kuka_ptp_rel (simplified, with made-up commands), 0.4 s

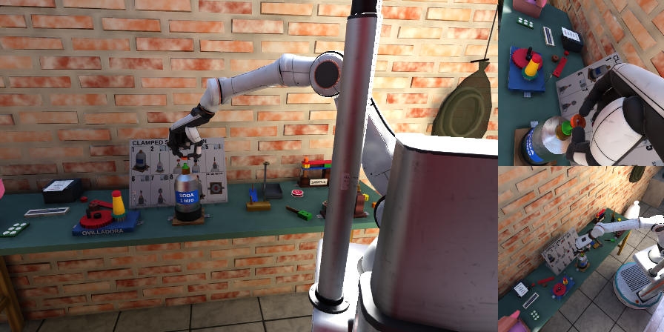R joints -64 29 76 3 44 -34, 341 697 249, 1 4 -100, 21 98 4, 10, tips 24 42 155, 25 85 157, 9 62 100, -14 58 89, -30 56 81. Torso joints 470. Base. Camera -590 208 586, 91 24 -33, 25 -97 1

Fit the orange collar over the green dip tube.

PTP_REL {A1 0.02, A2 0.41, A3 0.19, A4 0.41, A5 -0.67, A6 -0.10}
GRIP(6.5)
